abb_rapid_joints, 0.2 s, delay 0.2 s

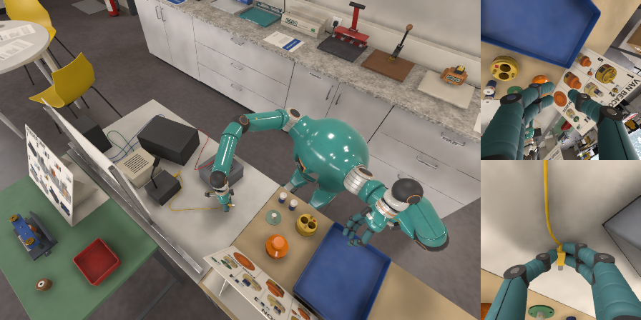R joints 138 41 -104 61 126 -84 164, 606 -61 878, -12 8 -99, -51 -86 -1, 6, tips 0 -12 145, 12 10 146, -12 11 146. L joints 147 107 -57 109 -70 115 79, 402 378 1159, 47 0 -88, 69 62 37, 20, tips 0 19 146, 12 -18 146, -12 -18 146. Torso joints 328. Base. Camera 864 373 1931, -35 -48 -81, -83 56 3
T_ROB_R: MoveAbsJ [138.2,41.3,-103.8,61.5,126.4,-84.2,164.0], vmax, fine, tool0;
T_ROB_R: g_MoveTo 5.9;
T_ROB_R: Set_thumb [0.0,-12.2,144.7];
T_ROB_R: Set_index [11.5,10.1,145.9];
T_ROB_R: Set_middle [-11.5,11.4,146.5];
T_ROB_L: MoveAbsJ [147.2,107.1,-56.8,109.1,-70.4,114.5,78.8], vmax, fine, tool0;
T_ROB_L: g_MoveTo 20.3;
T_ROB_L: Set_thumb [0.0,19.4,145.6];
T_ROB_L: Set_index [11.5,-18.1,146.5];
T_ROB_L: Set_middle [-11.5,-18.0,146.1];
Set_torso [327.9];
Set_base [0.0,0.0,0.0];

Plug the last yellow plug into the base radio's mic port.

T_ROB_R: MoveAbsJ [139.8,42.0,-102.8,60.7,126.7,-87.2,163.0], vmax, fine, tool0;
T_ROB_R: g_MoveTo 0.0;
T_ROB_R: Set_thumb [0.0,2.7,137.7];
T_ROB_R: Set_index [11.5,-1.0,141.7];
T_ROB_R: Set_middle [-11.5,-1.8,141.3];
T_ROB_L: g_MoveTo 21.0;
T_ROB_L: Set_thumb [0.0,19.4,144.9];
T_ROB_L: Set_index [11.5,-18.0,146.4];
T_ROB_L: Set_middle [-11.5,-18.4,146.2];
